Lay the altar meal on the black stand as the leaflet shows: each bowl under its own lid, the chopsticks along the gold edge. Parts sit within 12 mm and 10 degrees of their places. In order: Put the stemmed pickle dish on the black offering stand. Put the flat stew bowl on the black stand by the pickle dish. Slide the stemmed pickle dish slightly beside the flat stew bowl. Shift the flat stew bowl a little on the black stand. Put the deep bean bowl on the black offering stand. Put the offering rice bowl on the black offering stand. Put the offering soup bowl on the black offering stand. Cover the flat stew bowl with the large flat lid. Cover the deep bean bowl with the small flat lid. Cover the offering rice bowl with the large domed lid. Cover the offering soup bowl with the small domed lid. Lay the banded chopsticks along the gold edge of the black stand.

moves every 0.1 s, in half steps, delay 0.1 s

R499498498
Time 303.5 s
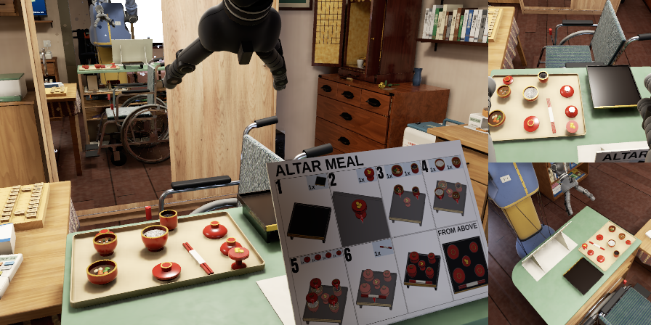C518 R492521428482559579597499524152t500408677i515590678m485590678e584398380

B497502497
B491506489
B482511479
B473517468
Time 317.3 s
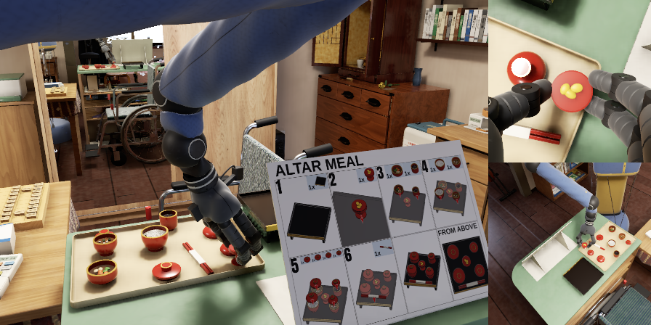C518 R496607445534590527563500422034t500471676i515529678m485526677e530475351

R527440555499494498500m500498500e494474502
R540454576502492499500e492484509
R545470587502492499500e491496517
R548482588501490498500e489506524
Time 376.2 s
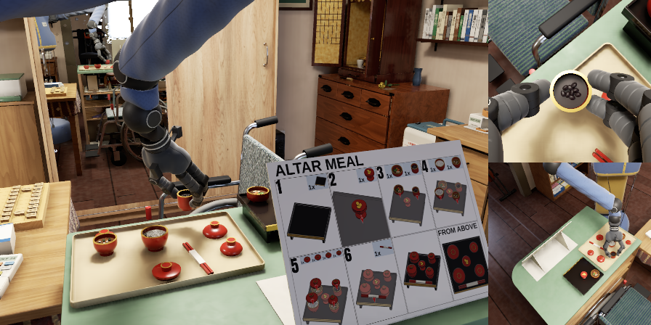C518 R469598491522586547591500458036t500470676i515528678m485529678e511470378

R591464533500506500500
R591466533500508500500
R591468533501508498500i500494498
R594470534501508498500t500508498e506500492
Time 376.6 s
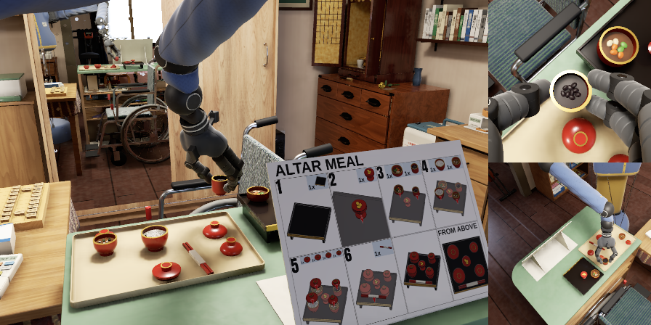C518 R489591499524586545588500453036t500470676i515528678m485528678e514469374

R596472534500508500500e503498495
R596476534500508500500e502506499
R595480532501508498500i500493498m500494499
R595488532501508498500
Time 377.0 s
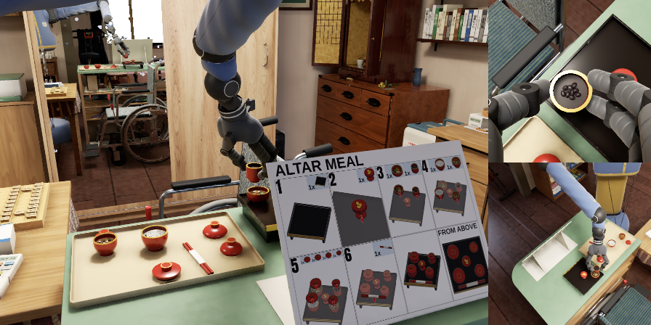C518 R510587507527586544585500448035t500470676i515528678m485528678e515469373

R596494534502508499500
R587508532502506499500
R575520526501504498500
R548532515501504498500
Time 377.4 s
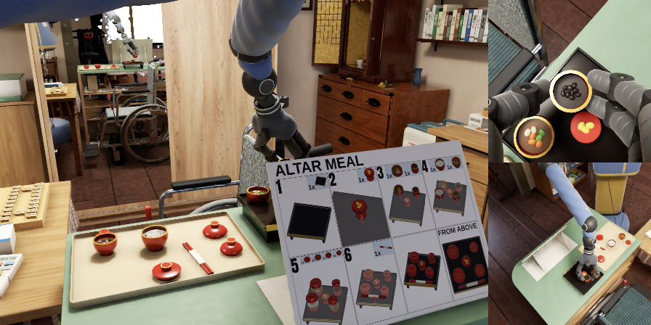C518 R530589514529586542583500444035t500470676i515527678m485528678e514474376

R521534508
R505522503
hold
hold
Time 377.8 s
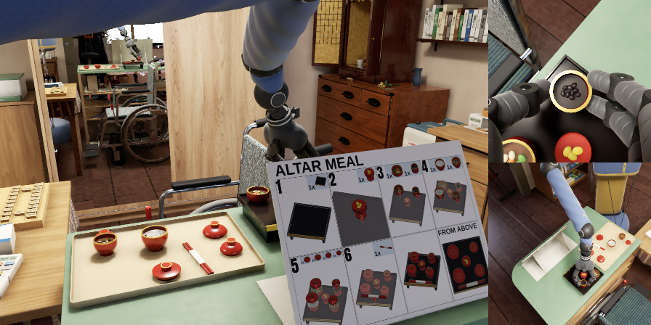C518 R534594515530586542582500443035t500470676i515527678m485528678e514478377

hold
R494516502e498530509
R494532502e504554507
R496536499499502498500
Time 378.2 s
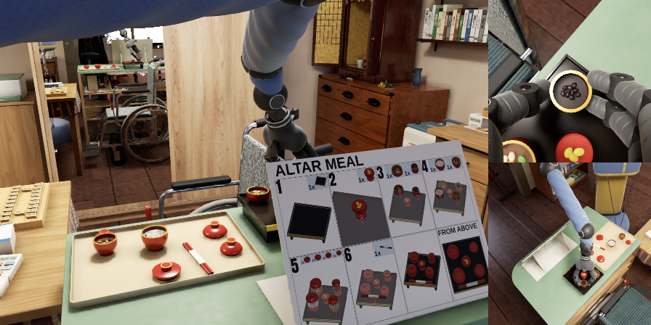C518 R533598515530586542582500443035t500470676i515527678m485528678e514483377

R499526498
R496512499
hold
hold
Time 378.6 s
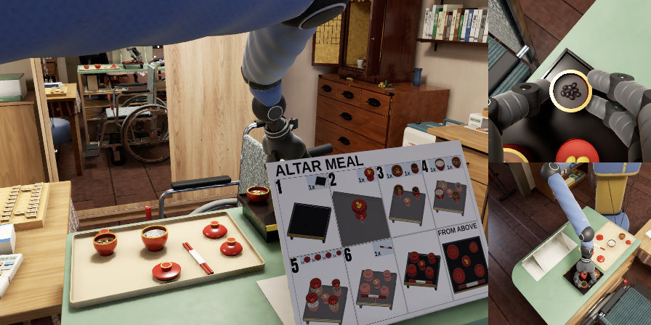C518 R533601515531585542582499443035t500470676i515527678m485528678e514485378

hold
Rt500506499i500495499m500496499
Rt500502500i500498500m500499500
Rt500499500i500501500m500501500
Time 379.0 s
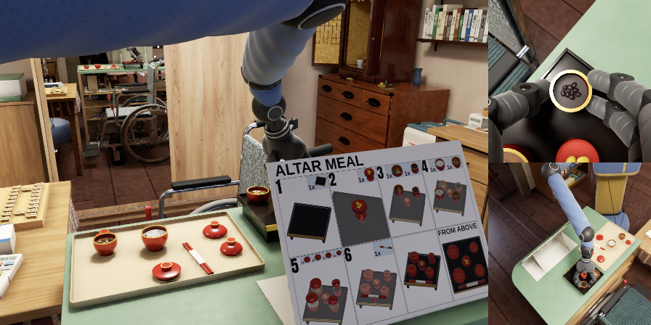C518 R533601515531585542582499443036t500470677i515528678m485528678e514486378

Rt500498500i500502500m500502500
Rt500497500i500503500m500503500
Rt500496500i500504500m500505500
Rt500488500i500513500m500512500
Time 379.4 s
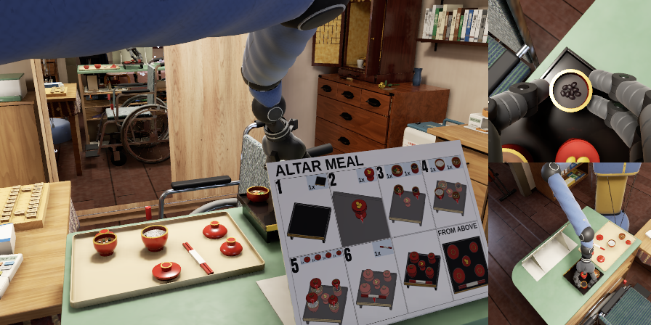C518 R533602515531585542582499443042t500467677i515531678m485531678e514486378

Rt500486500i500515500m500515500
hold
hold
hold
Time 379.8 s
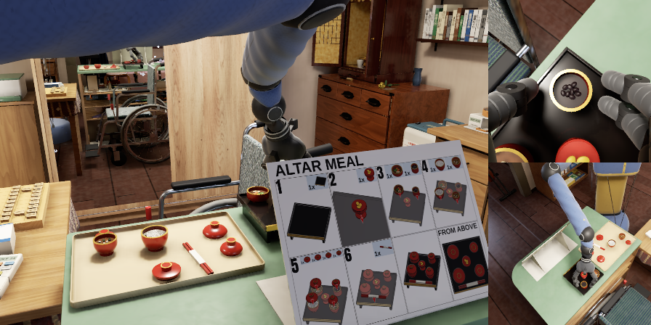C518 R533602515531585542582499443070t500453677i515545678m485546678e514486378

hold
R498494499
R498478499
R493458496
R477444486
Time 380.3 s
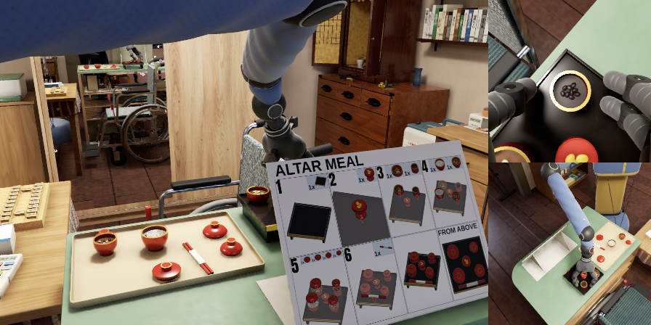C518 R533598515531585542582499443070t500453677i515545678m485546678e515483377

R456444473500498500500
R433456460
R416476450499496502500
R409492446499494502500
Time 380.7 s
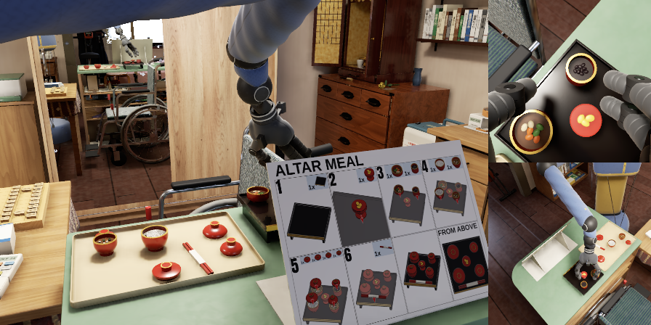C518 R520589507530585543583499444070t500453677i515545678m485546678e518476371

R409502446498494501500
R408508444498494501500
R408510444497494503500e505496490
R409514446497492503500e503498495
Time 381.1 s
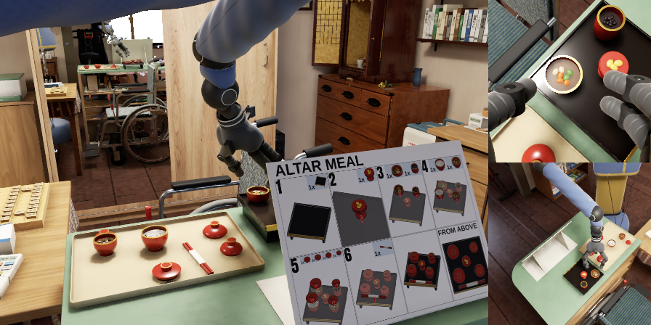C518 R501591495527586544585500448070t500453677i515545678m485546678e520473367

R409514446498492501500e501500498
R408518444498494501500
R408518444497494503500
R409518446497492503500
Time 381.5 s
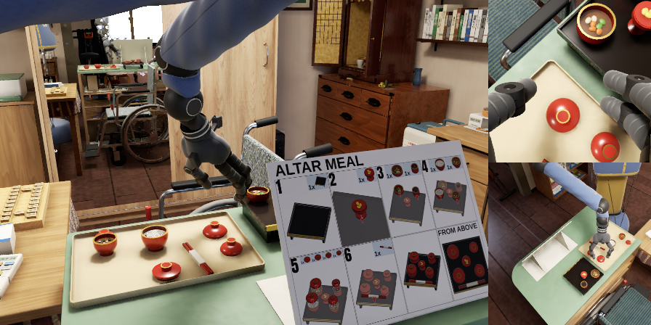C518 R482594483524586545588500453070t500453677i515545678m485546678e520473366

R409516446498492501500
R410516446498494501500e489504518
R411514448499494502500e485502521
R416512450
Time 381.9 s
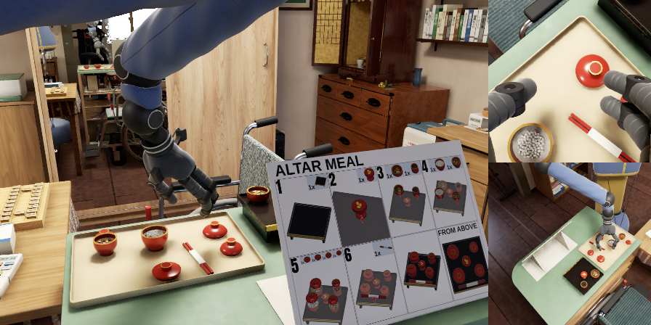C518 R463598471521586546590500457070t500453677i515545678m485546678e518473370

R423510452498496501500
R436506461498496501500
R452502473
R474500485
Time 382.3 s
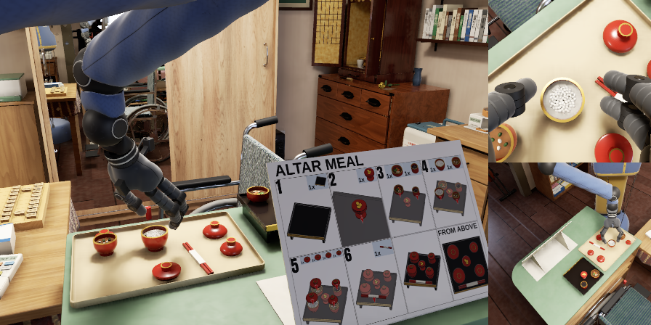C518 R450600463520587546591500459070t500453677i515545678m485546678e514474375

hold
hold
hold
R496512501
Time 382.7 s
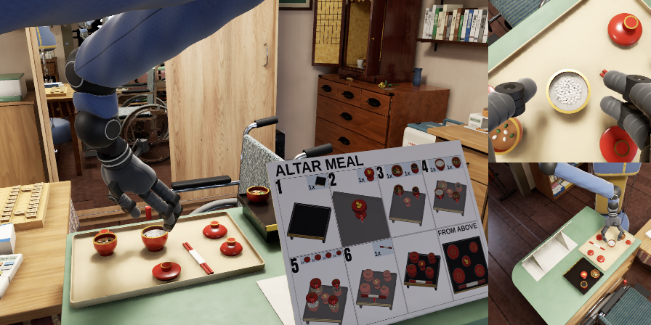C518 R449600462520587546591500459070t500453677i515545678m485546678e514474375

R495528504
R497538503498500499500
R498538501e498524509
R498530499
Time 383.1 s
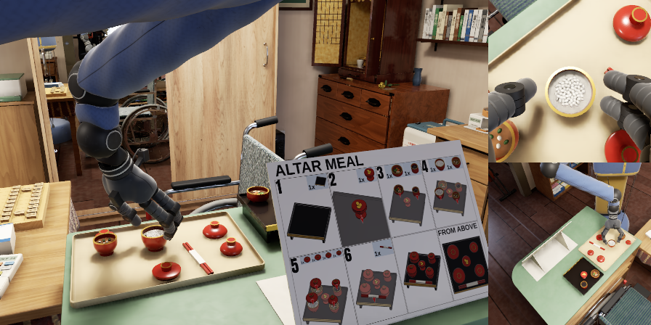C518 R449608463520587544591500459070t500453677i515545678m485546678e513479378

R498520499
R496510499
hold
hold
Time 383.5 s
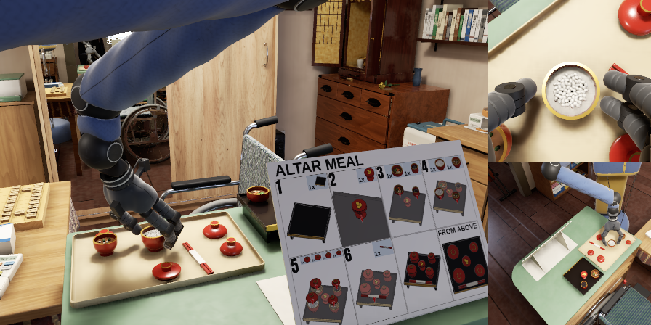C518 R449611463520587545591500459070t500453677i515545678m485546678e513481379

hold
Rt500505500i500495500m500495500
hold
Rt500505500i500495500m500495500
R498498499t500505500i500494500m500495500
Rt500505500i500494500m500495500
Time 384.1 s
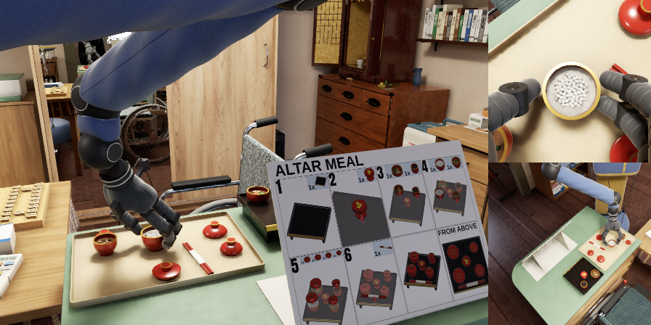C518 R449611463520587545591500459060t500458677i515540678m485541678e513481378

Rt500505500i500494500m500495500
Rt500501500i500499500m500495500
Rm500495500
Rt500502500i500498500m500499500
Rt500505499i500495499m500498500
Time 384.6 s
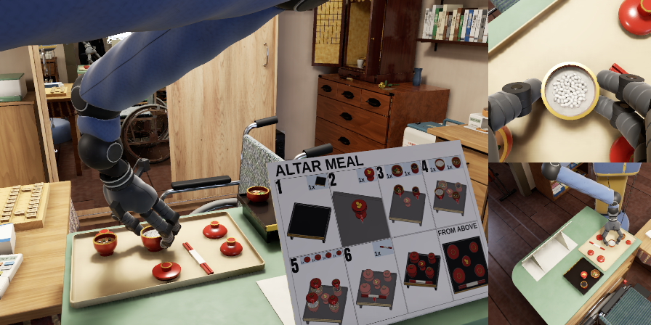C518 R449611463520587545591500459055t500460677i515538679m485536678e513481378

Rt500509498i500493498m500496499
Rt500510498i500492498m500495499
R500486500
R500466500m500494499
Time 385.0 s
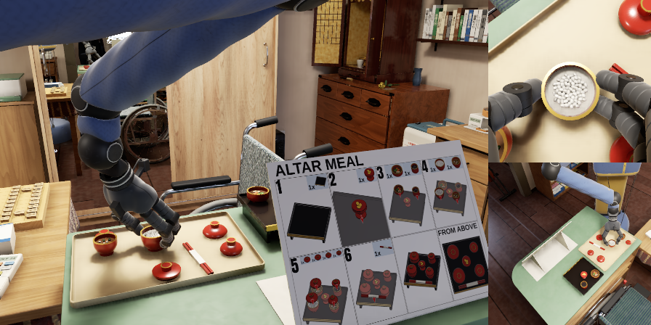C518 R449611463520587545591500459052t500462677i515536678m485536678e513480378

R516452506
R546450513500502500500
R573454522500504500500
R589460525500506500500
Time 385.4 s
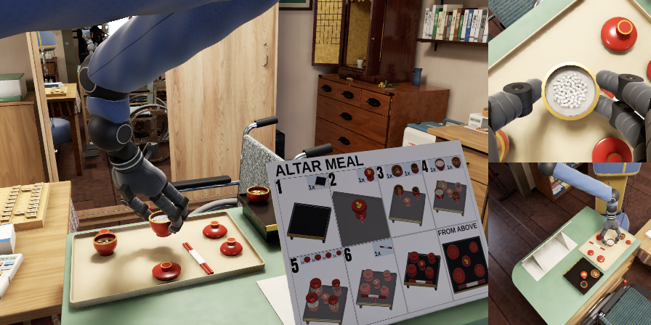C518 R458601466521587544591500458052t500462677i515536678m485536678e518475371

R596466527500508500500e529486451
R599468529502510499500e525488457
R599472529502510499500
R600476528500510500500
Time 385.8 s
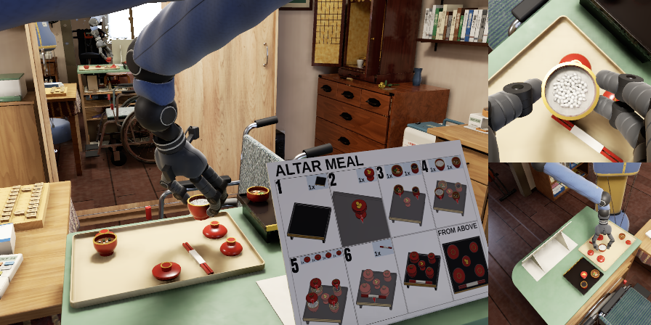C518 R480595472523587543588500452052t500462677i515536678m485536678e523472361

R601476530499510498500
R601480530501510498500
R597484529502510499500
R591490525502508499500e509506487
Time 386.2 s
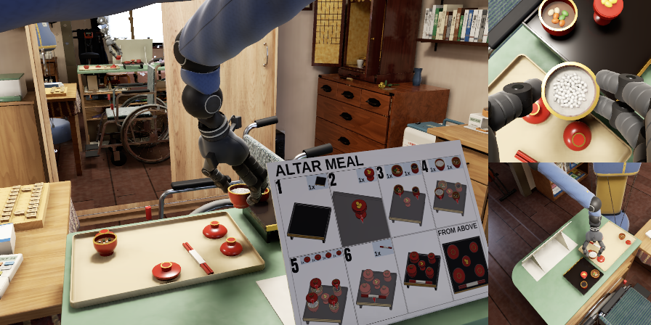C518 R502591479526587541584500446052t500462677i515536678m485536678e527473356

R577500521499506498500
R555512515
R528514510502502499500
R509506503
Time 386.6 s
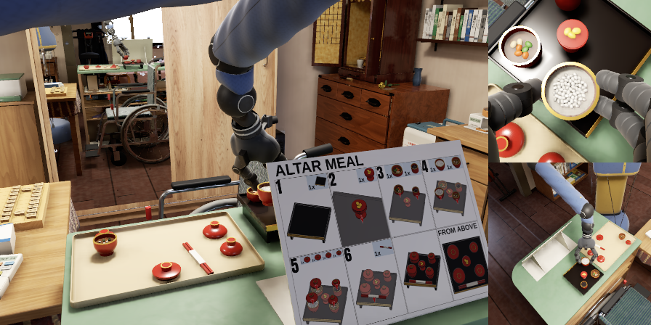C518 R515593483527587540582500443052t500462677i515536678m485536678e527474355

R499498498
hold
hold
hold
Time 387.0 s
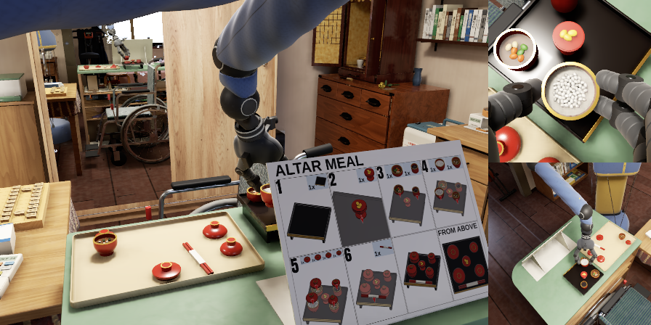C518 R516594483528587541582500443052t500462677i515536678m485536678e528474355

R499510502499500498500
R501522504
R501526502
R500522500500502500500
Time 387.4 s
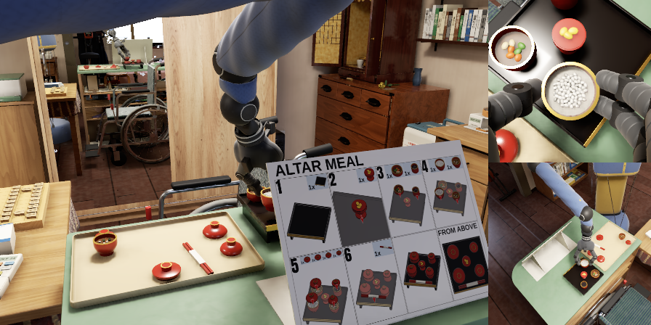C518 R516598484528587540582499443052t500462677i515536678m485536678e527477357

R499518498
R499514498
hold
R498500499
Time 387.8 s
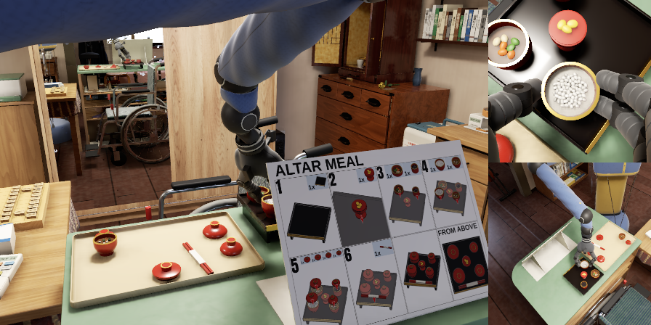C518 R516601484529587540582500442052t500462677i515536678m485536678e527479357

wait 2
Rt500507499i500495499m500496499
Rt500502500i500498500m500499500
Rt500499500i500501500m500501500
Rt500498500i500502500m500502500
Rt500497500i500503500m500503500
Rt500496500i500504500m500505500
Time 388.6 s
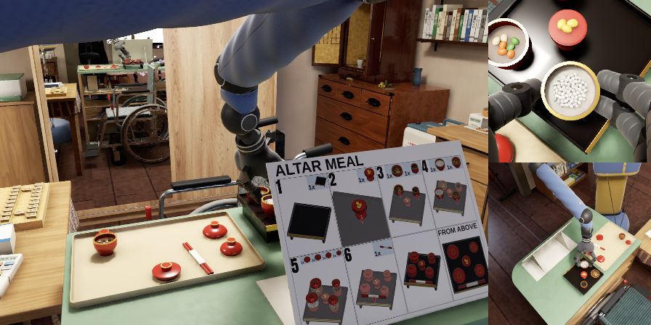C518 R516602484529587540582500442056t500460677i515538678m485537678e527479358

Rt500492500i500507500m500508500
Rt500494500m500507500
hold
hold
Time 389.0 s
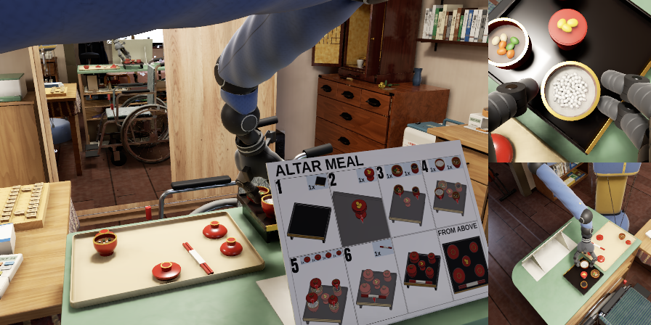C518 R516602484529587540582500442069t500453677i515544678m485545678e527479358

R498494499
R495476497i500501500
R487460491
R462460472498498501500
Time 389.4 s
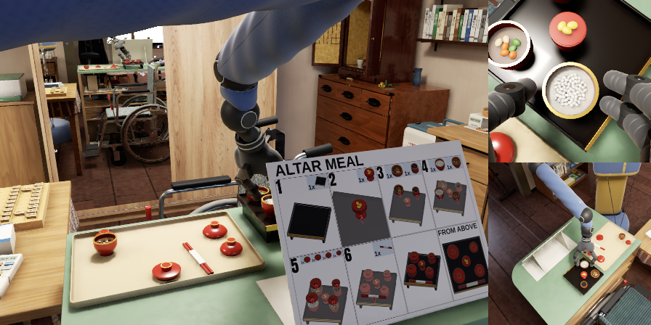C518 R516597483529587540582500442070t500453677i515546678m485546678e527477356

R436474453498496501500e504480484
R416486444499494498500
R404498443499490498500
R397502450498488501500
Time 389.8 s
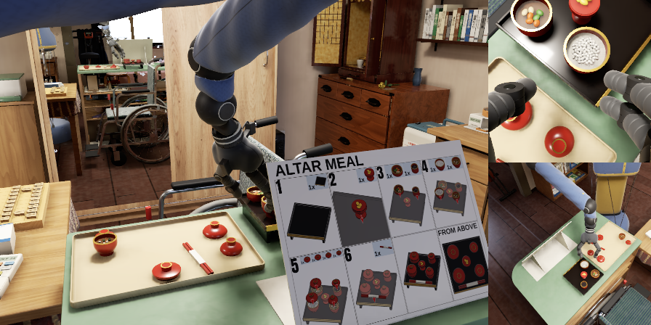C518 R499594472527587541584499446071t500453677i515546678m485546678e528473353

R394506455498488501500
R392508462498488501500e488496522
R390508467499488502500
R389508473499486502500
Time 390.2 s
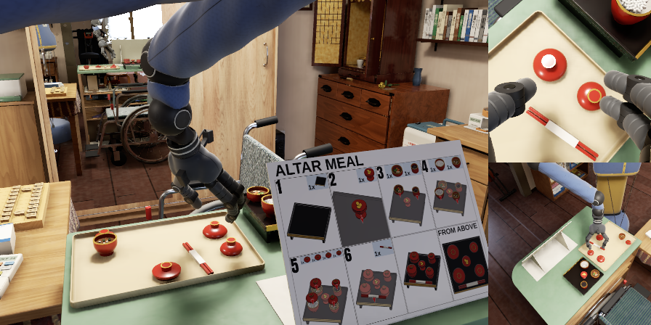C518 R477596463523587543589499454071t500453677i515546678m485546678e526472357

R389510477498486501500
R388510484498486501500
R386510489498486501500e464504559
R386510490500488500500e455502566
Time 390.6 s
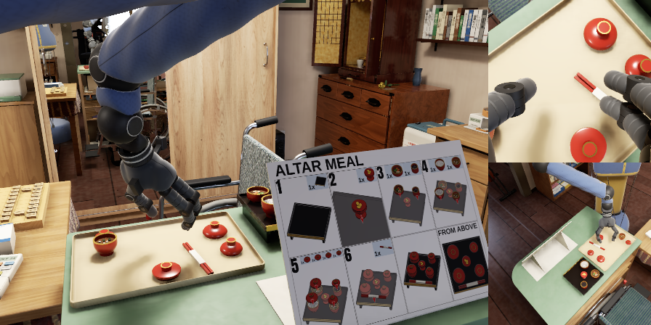C518 R453599459518588545593499464071t500453677i515546678m485546678e518473369

R388508494500488500500e451506567
R394508496498490501500e454510562
R403506496498492501500e451510561
R420502497500494500500e460508548
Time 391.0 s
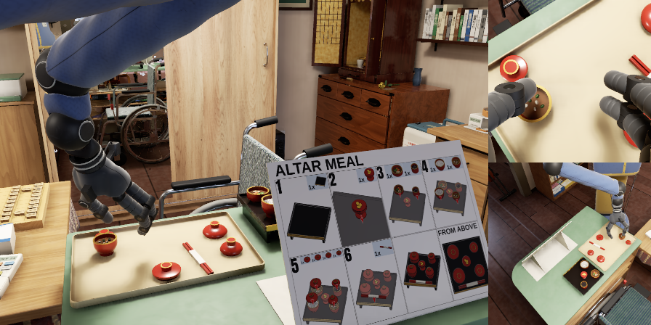C518 R431601457515588546596499471071t500453677i515546678m485546678e506473384

R440500495500496500500e472502531
R467500495
R489498497500498500500
hold
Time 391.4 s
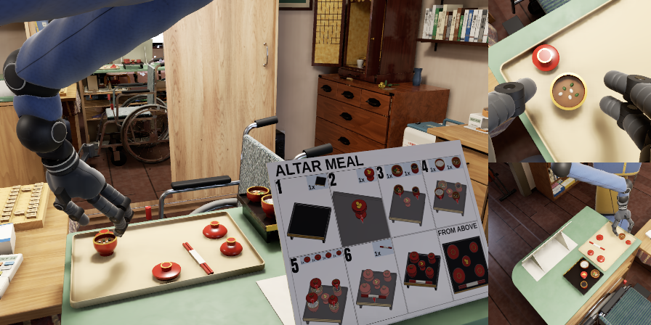C518 R423602457514588546596499473071t500453677i515546678m485546678e501473389

hold
R496514501t500504500i500496500m500496500
R496530501501502502500t500503500i500498500m500498500
R496538501t500503500i500497500m500497500
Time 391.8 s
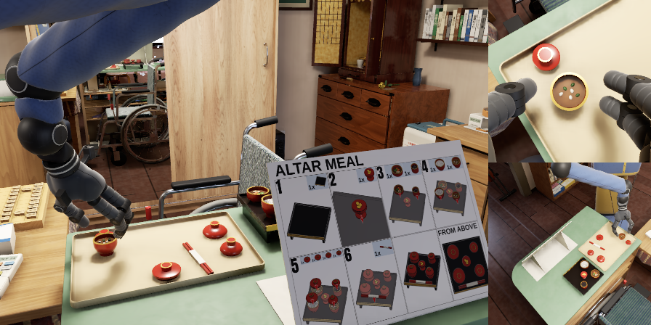C518 R422605457513588546596500473067t500455677i515544678m485544678e501476390

R498534501502500499500t500503500i500498500m500498500
R498530499t500506499i500495499m500495499
R497522497t500502500i500499500m500499500
R498510499t500499500i500499500
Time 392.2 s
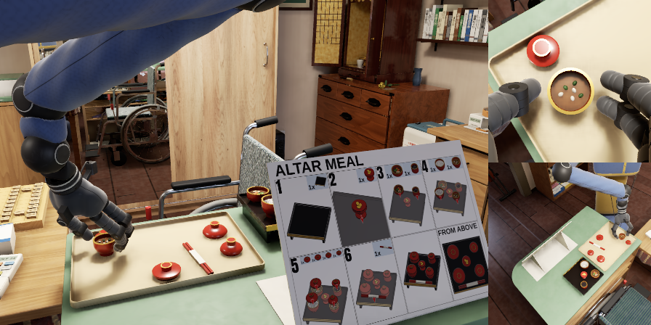C518 R423612457513587547596500473059t500459676i515541678m485540678e501482391

Rt500498500
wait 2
Rt500504500i500496500m500496500
Rt500505500i500495500m500495500
Ri500495500m500495500
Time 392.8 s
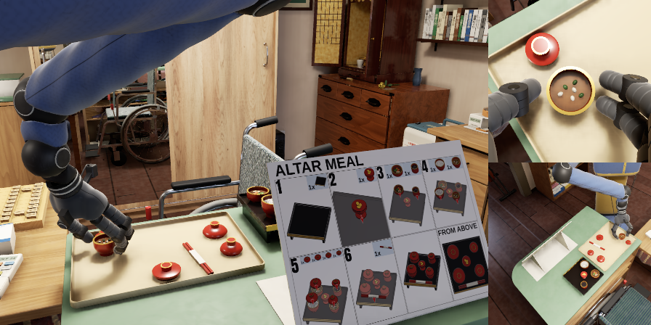C518 R423612457513587547596500473057t500460676i515539678m485539678e501482391

Rt500505500i500495500m500495500
Rt500505500i500495500m500495500
Rt500505500i500495500m500495500
Rt500505500i500495500m500495500
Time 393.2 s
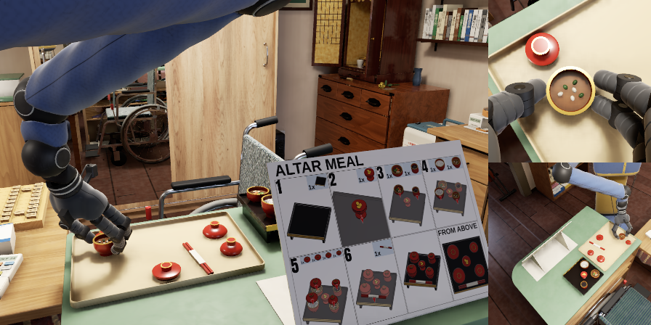C518 R423612457513587547596500473045t500465677i515533678m485533678e501482391

Rt500499500i500499500m500495500
Rt500502500i500499500m500499500
Rt500505499i500496499m500497499
Rt500509498i500494499m500496499
Ri500494498m500495498
R496494499t500509498i500493499m500493499
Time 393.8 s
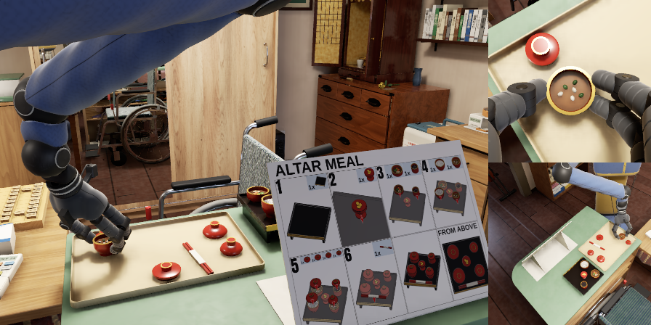C518 R423612457513587547596500473043t500466677i515532678m485532678e501482391

R498478499i500493498
R502458501m500494499e510466484
R523440508500504500500
R548434515500508500500
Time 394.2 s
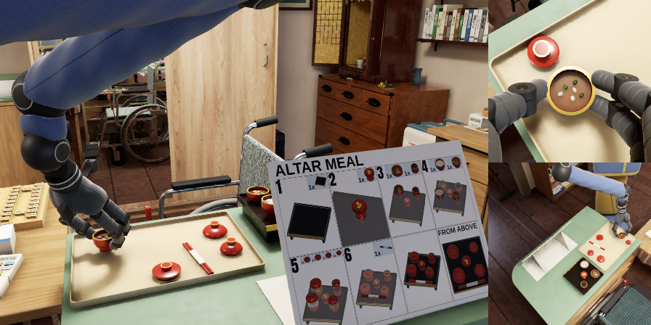C518 R424607457513587547596500472043t500467677i515532678m485532678e503476388

R573440522500512500500
R589452525500514500500
R596460527500518500500
R597466529500520500500e532484455
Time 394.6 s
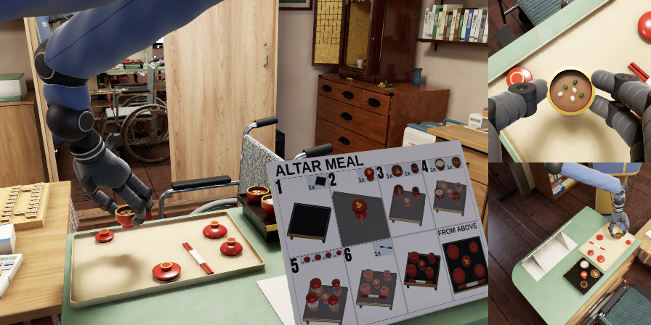C518 R441595462517587545593501463043t500467677i515532678m485532678e511470377

R597470529499520498500e528488460
R599474531499522498500e523492466
R601478530499524498500e520496471
R601480530501524498500e516498476
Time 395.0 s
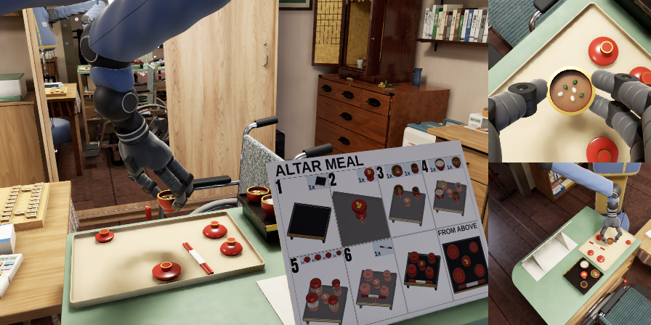C518 R463590469524588542586501449043t500467677i515532678m485532678e516467370

R600482528501524498500
R601482530499524498500
R599482531500524500500
R599486531502524499500
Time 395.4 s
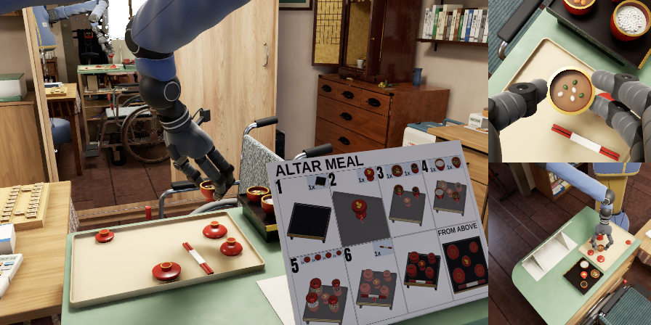C518 R486586476531588536576500435043t500467677i515532678m485532678e519467366

R603490529501524498500
R603492529501524498500e497508509
R601494530501524498500
R601496530501522498500
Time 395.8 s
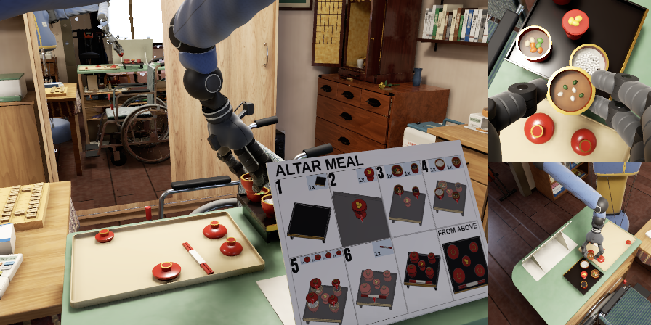C518 R508585483537588530563501422043t500467677i515532678m485532678e519468367

R603504529499520498500
R599510531499520498500
R590518529501518498500
R578528524501514498500
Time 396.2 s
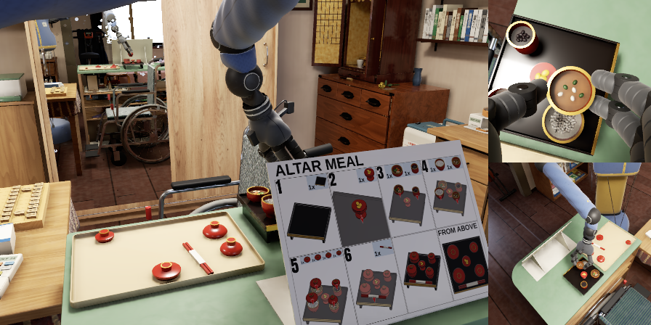C518 R531587490541588523550500413043t500467677i515532678m485532678e517474371

R555536515501510498500
R527536506501506498500
R507522502
hold
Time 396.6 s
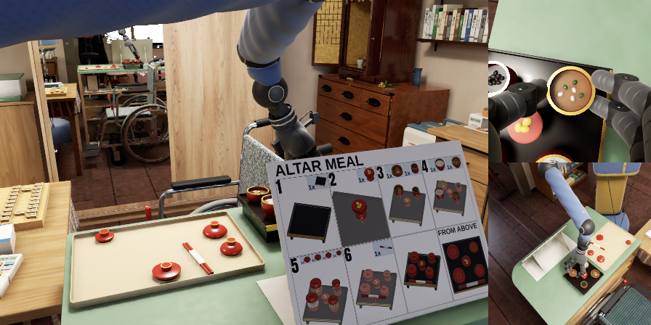C518 R542595493543588521544500410043t500467677i515532678m485532678e516480374

hold
hold
R496516501
R496532501501500498500
